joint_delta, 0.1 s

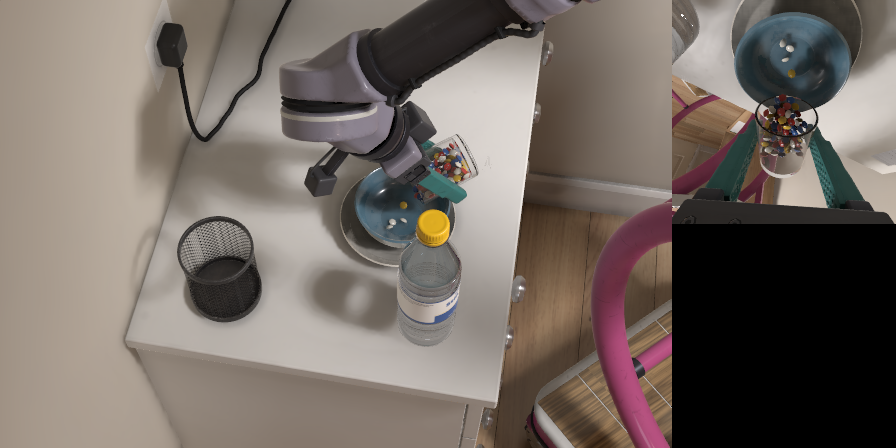R joints -75 58 -15 78 -23 91 135, 476 407 941, -10 -53 -84, 98 -19 0, 53. Camera -31 846 1933, 45 -26 -86, -56 -83 -4

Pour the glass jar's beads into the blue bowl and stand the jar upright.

R498527495456458583468490
